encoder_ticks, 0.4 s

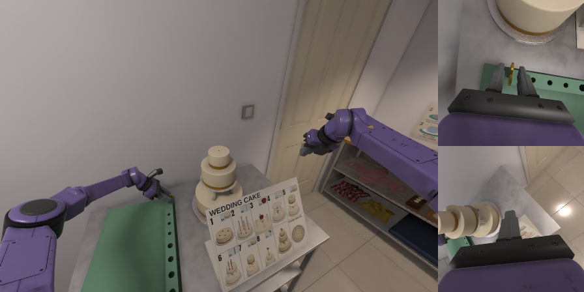R joints 114 19 71 48 95 74 -2, 744 -132 386, 50 29 -82, 19 -96 -22, 0. L joints 92 64 60 62 129 63 -99, 596 454 89, 35 -49 -80, -81 -58 0, 30. Torso joints 760. Base. Camera 137 28 721, 82 27 -50, 31 -95 0
3343,2264,2858,2589,3132,2887,2028,0,3092,2779,2735,2750,3515,2760,923,30,760,0,0,2048

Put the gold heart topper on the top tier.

3343,2264,2858,2590,3132,2887,2028,0,3080,2773,2738,2742,3523,2757,916,0,760,0,0,2048
